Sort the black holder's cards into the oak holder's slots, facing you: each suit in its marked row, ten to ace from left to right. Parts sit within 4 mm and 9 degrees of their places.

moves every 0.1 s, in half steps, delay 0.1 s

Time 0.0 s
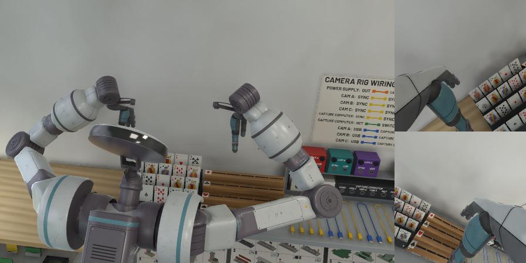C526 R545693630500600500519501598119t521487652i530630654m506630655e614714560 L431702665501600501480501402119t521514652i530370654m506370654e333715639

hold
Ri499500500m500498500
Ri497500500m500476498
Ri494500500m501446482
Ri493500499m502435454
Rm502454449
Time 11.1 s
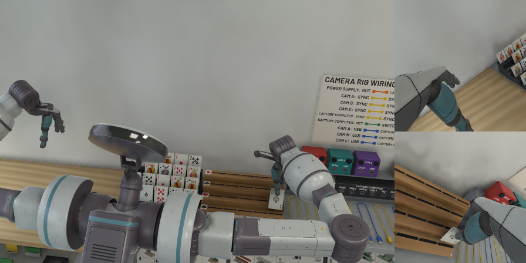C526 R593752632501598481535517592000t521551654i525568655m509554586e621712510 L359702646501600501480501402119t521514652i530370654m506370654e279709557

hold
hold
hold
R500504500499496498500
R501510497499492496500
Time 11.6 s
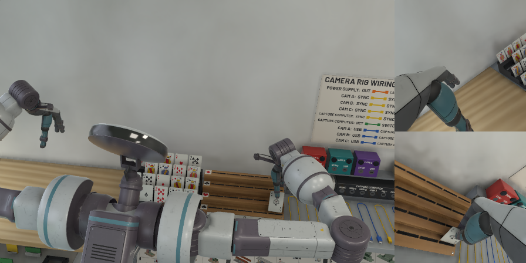C526 R593754632501598481535517592000t521551654i525568655m509554586e621713509 L359702646500600501480501402119t521514652i530370654m506370654e279709557

R501514496499494496500
R500514494
R497518492
R497520492
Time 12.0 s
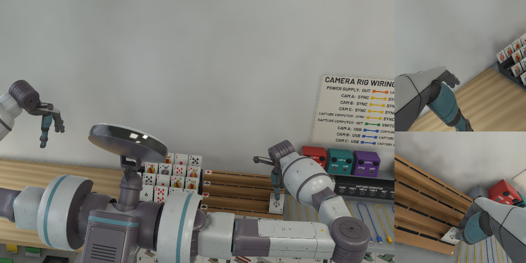C526 R593756631504598481532517593000t521551654i525568655m509554586e621713508 L359702646500600501480501402119t521514652i530370654m506370654e279709557

R500520494
R501518496
hold
R499504498
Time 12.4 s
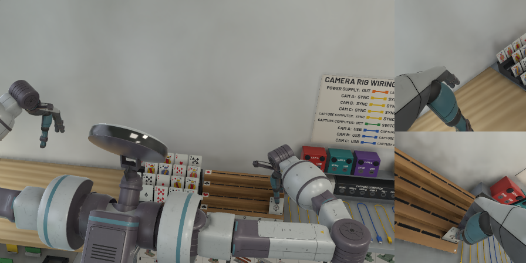C526 R593760629503598481532517593000t521551654i525568655m509554586e621714506 L359702646501600501480501402119t521514652i530370654m506370654e279709557

hold
hold
R500502500t500503499i500497499
R500504500t500501500i500499500
Rt500499500i500501500
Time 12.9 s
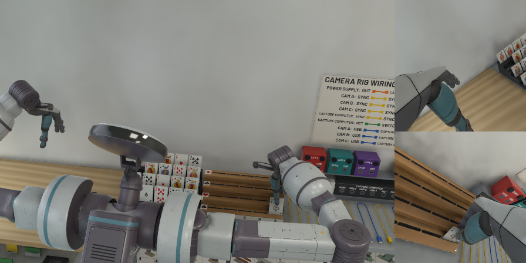C526 R593761629503598481532517593000t521551654i525568655m509554586e621714506 L359702646500600501480501402119t521514652i530370654m506370654e279709557

hold
Rt500499500i500501500
Rt500499500i500501500
R500498500t501497500i500503500
R501494502t500493500i499506500m500500502
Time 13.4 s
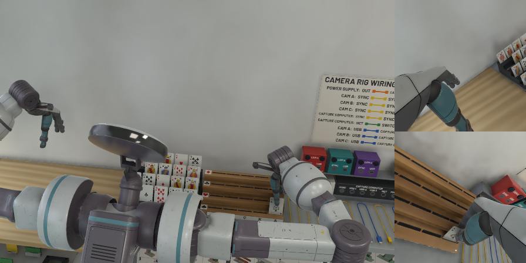C526 R593761629503598481532517593000t521549654i525570656m509554586e621714506 L359702646500600501480501402119t521514652i530370654m506370654e279709557

R501484504t500492500m500500504
R499474509m500500505
R485464513i500501499m500500503
R468456519i500500499m500500502
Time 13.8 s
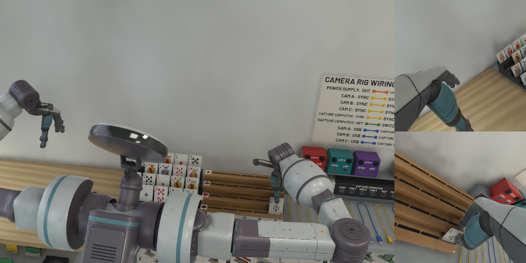C526 R592757630503598481532517593003t521542654i524575656m509554591e621714507 L359702646500600501480501402119t521514652i530370654m506370654e279709557

R444450523m500500502e502482550 Le502500499
R420450527e500476563
R405454526502500499500e499476572
R396460524502500499500e496474575
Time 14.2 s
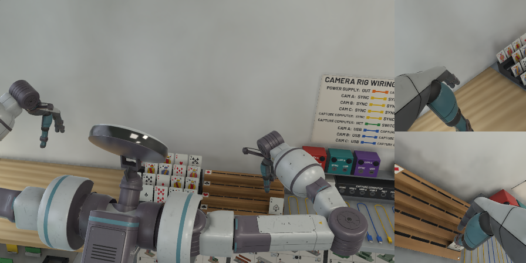C526 R580747635504598481532516593003t521541654i524575655m509554593e621710517 L359702646500600501480501402119t521514652i530370654m506370654e279709557

R394466523504500499500e493472578
R394468523e488468584
R391474522504500501500
R391476520504502501500
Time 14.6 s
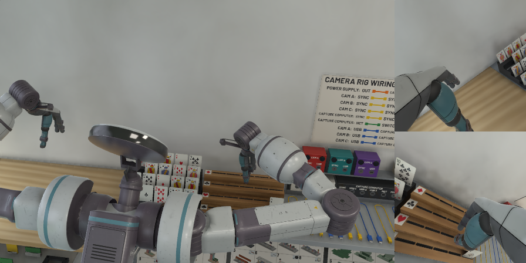C526 R557740640504599484532514594003t521541654i524575655m509554593e620704533 L359702646500600501480501402119t521514652i530370654m506370654e279709557

R390482518504502501500
R390486518504500499500e472470594
R389490516504500499500e466464594
R387492515506500500500e457466597
